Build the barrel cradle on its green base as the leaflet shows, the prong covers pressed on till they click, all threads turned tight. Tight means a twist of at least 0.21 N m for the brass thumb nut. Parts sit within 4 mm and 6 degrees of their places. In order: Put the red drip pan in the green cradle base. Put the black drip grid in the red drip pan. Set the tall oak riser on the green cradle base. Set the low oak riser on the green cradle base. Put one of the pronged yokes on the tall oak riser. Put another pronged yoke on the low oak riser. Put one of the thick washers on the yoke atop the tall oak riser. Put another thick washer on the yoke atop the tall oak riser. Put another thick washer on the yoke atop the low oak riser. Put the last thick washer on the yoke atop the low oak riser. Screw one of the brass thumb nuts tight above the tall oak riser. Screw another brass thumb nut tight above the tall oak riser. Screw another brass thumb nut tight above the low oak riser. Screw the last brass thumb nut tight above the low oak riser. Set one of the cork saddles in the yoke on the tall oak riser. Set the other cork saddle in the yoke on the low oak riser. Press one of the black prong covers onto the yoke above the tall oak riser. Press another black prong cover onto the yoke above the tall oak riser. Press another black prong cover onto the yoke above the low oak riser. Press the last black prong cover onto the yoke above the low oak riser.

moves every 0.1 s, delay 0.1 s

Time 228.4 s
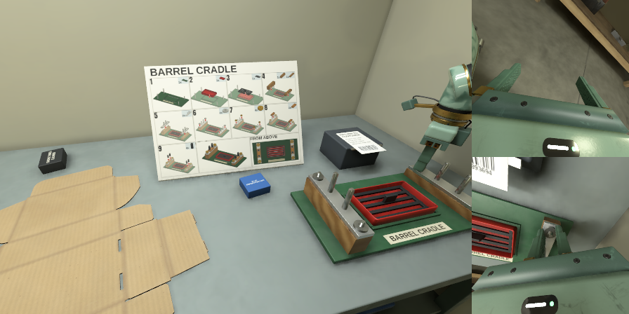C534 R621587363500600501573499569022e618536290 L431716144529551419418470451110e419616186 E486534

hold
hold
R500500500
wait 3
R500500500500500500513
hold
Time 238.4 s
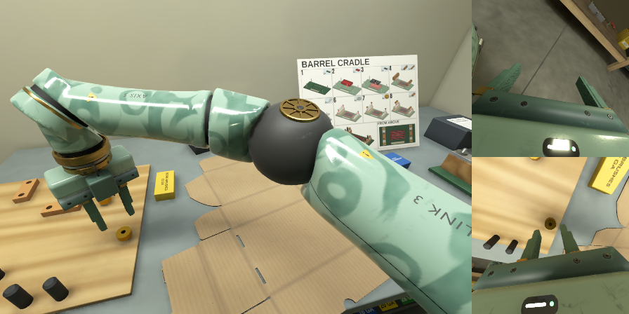C534 R445583317500600500572500569039e516533302 L431717144530551419418470451110e419616186 E486534

R501517499
R501521499
R501521500
R501518500
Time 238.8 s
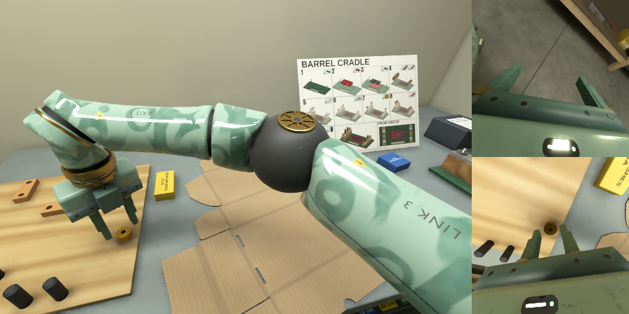C534 R445591317500600500572500569039e516538303 L431717144530551419418470451110e419616186 E486534

R501513499
R500508499
hold
hold
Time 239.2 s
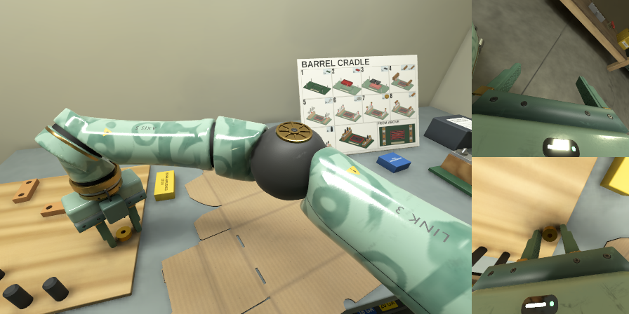C534 R445595317500600500572500569039e516540303 L431717144530551419418470451110e419616186 E486534

hold
R500499499500500500462
hold
hold
hold
